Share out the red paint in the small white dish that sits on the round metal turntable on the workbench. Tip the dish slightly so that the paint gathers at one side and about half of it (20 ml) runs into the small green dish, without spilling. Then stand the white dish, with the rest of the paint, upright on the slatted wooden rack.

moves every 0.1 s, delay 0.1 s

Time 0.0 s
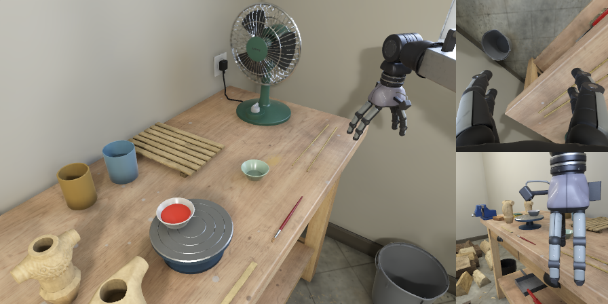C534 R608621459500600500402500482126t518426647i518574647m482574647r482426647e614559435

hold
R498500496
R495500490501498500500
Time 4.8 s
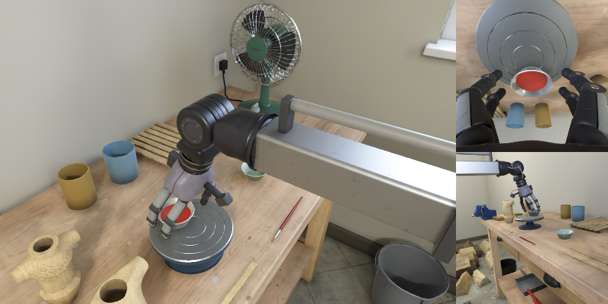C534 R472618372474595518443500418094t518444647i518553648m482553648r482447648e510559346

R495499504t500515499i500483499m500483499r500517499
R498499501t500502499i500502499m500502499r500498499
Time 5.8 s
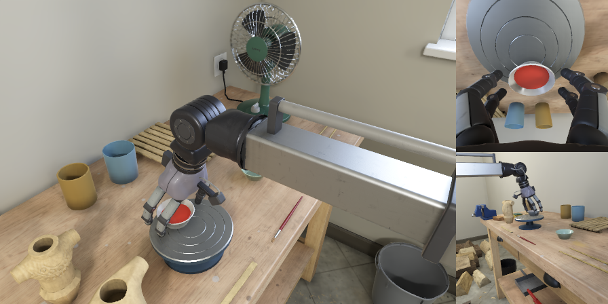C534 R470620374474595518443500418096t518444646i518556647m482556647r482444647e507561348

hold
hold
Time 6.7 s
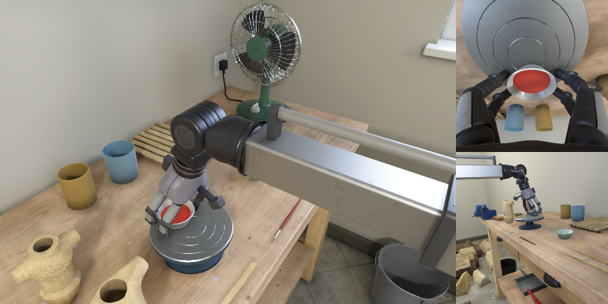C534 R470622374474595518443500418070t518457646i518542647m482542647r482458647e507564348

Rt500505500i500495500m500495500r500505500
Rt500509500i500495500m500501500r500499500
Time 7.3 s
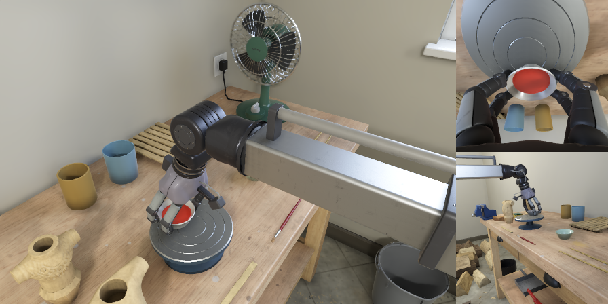C534 R470622374474595518443500418057t518462646i518534646m482536646r482463647e507564348

Rt500506499i500489498m500489498r500512498
hold
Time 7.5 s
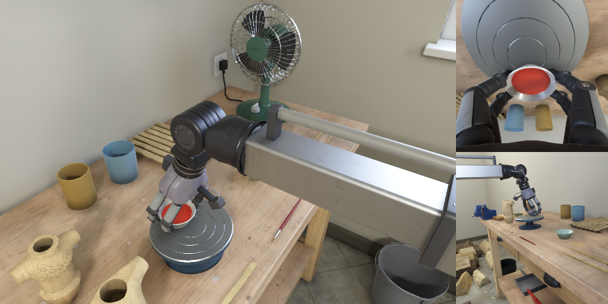C534 R470622374474595518443500418055t518462646i518533646m482534646r482464646e507564348

hold
hold
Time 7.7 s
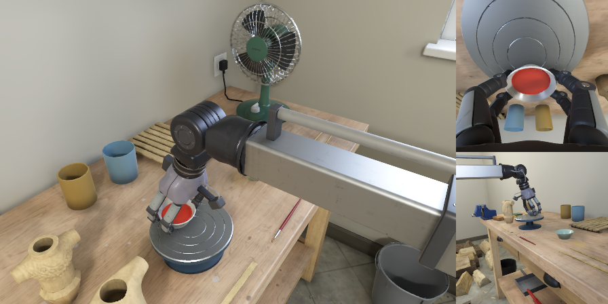C534 R470622374474595518443500418054t519463646i518533646m482534646r482464646e507564348

hold
hold
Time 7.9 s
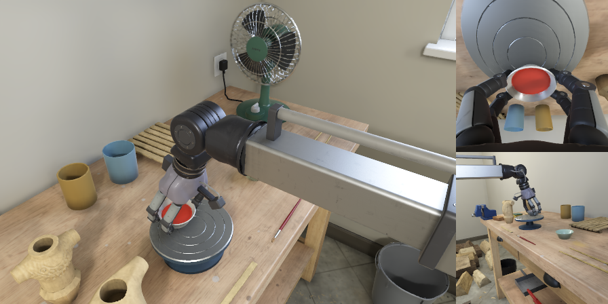C534 R470622374474595518443500418054t519463646i518533646m482534646r482464646e507564348

R500498500
R500493500e501494499
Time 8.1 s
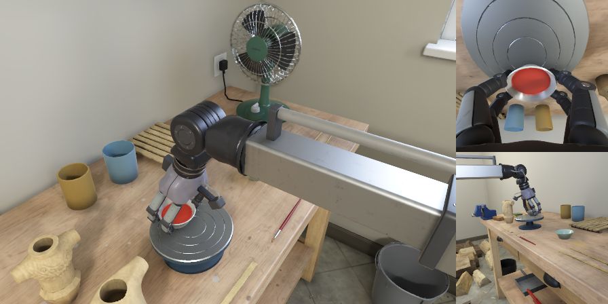C534 R470622374474595518443500418054t519463646i518533646m482534646r482464646e507564348

R500489500e501490499
R500490500e501491499
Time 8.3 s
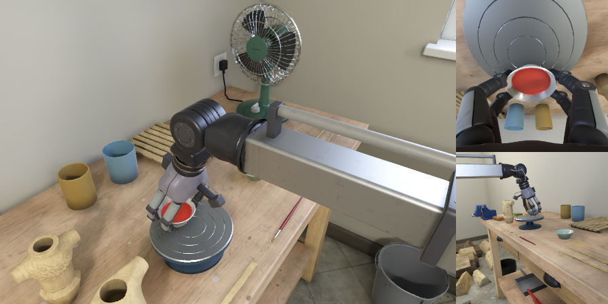C534 R470620374474595518443500418054t519463646i518533646m482534646r482464646e507563348

hold
R500499500
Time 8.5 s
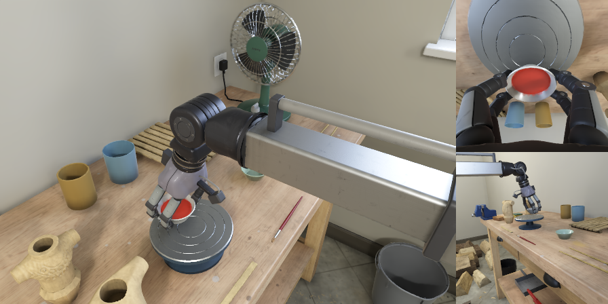C534 R470618374474595518443500418054t519463646i518533646m482534646r482464646e507560348

hold
hold
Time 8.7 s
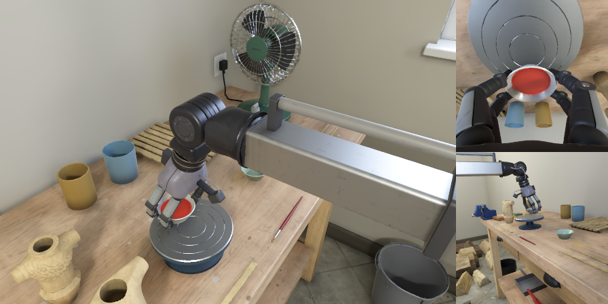C534 R470618374474595518443500418054t519463646i518533646m482534646r482464646e507560348

R504500503
R509500508500501500500
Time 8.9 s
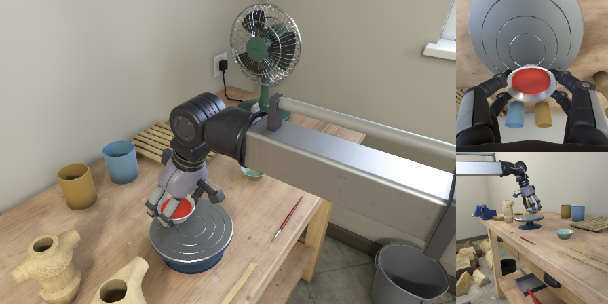C534 R470618374474595518443500418054t519463646i518533646m482534646r482464646e507560348

R516500516500503500500
R523501523499505500500
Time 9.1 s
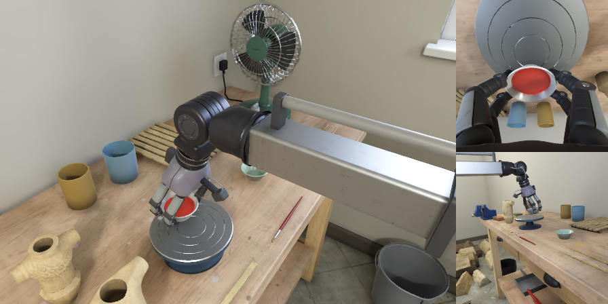C534 R472618376474595518442500418054t519463646i518533646m482534646r482464646e508560349

R529501530499505500500
R533501534499506500500
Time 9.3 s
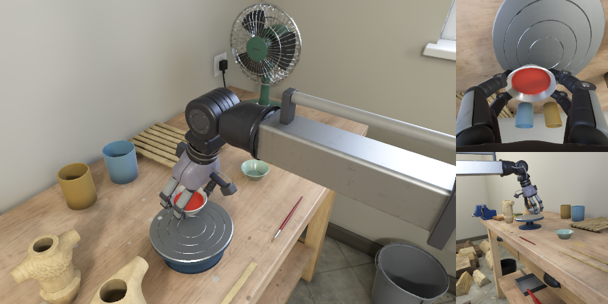C534 R478619381475595519439499421054t519463646i518533646m482534646r482464646e512560353

R536500536499506499500
R536500536499506499500
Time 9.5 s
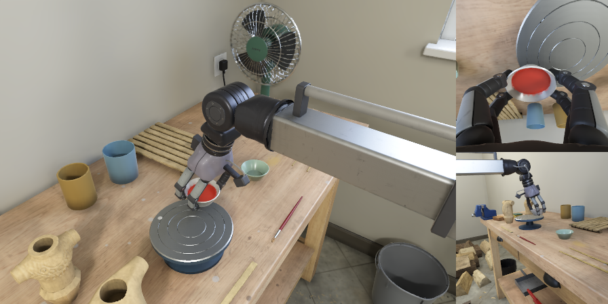C534 R485619388475595519436499423054t519463646i518533646m482534646r482464646e517560359

R536501537499506499500
R537501538499507499500
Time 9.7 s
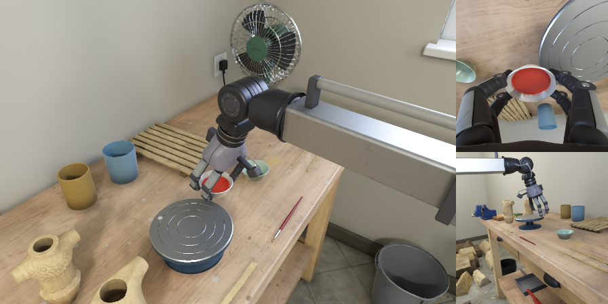C534 R492619396477595519433498426054t519463646i518533646m482534646r482464646e523560365

R536501536499507499500
R536500536499506500500
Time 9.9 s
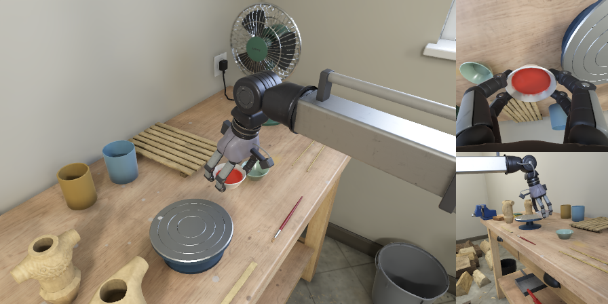C534 R500619403478596519429498429054t519463646i518533646m482534646r482464646e529560372

R535500536499506500500
R534500535499506499500
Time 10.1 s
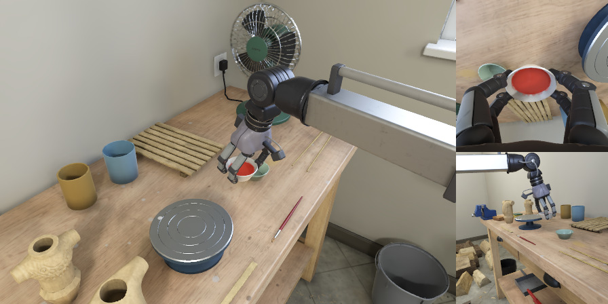C534 R507619411479596519426497432054t519463646i518533646m482534646r482464646e535560379

R531500531499506499500
R526500526499505499500
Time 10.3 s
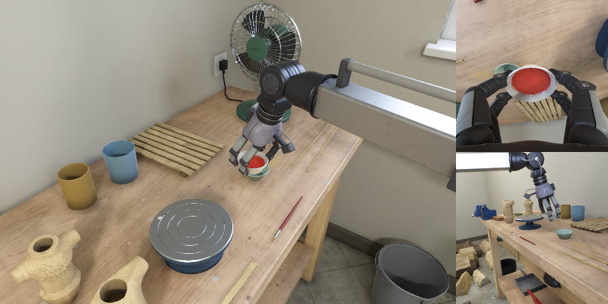C534 R514619418480596519423497436054t519463646i518533646m482534646r482464646e541560385

R519501519
R512500513500502500500
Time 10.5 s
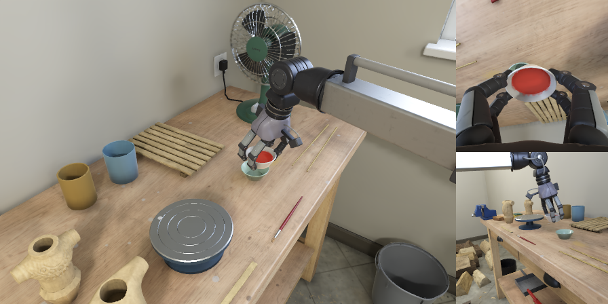C534 R519619423481596519421497438054t519463646i518533646m482534646r482464646e545560390

R506500506
hold
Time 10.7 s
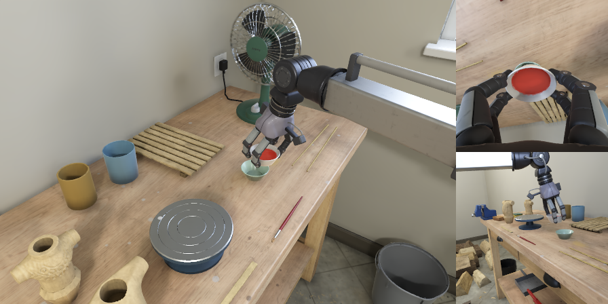C534 R521619425481596519421497439054t519463646i518533646m482534646r482464646e547560393

hold
hold
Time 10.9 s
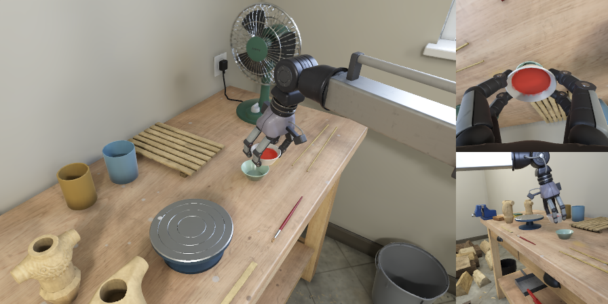C534 R521619426481596519421497439054t519463646i518533646m482534646r482464646e548560394

R499502501498500498500
R498504501495500495500
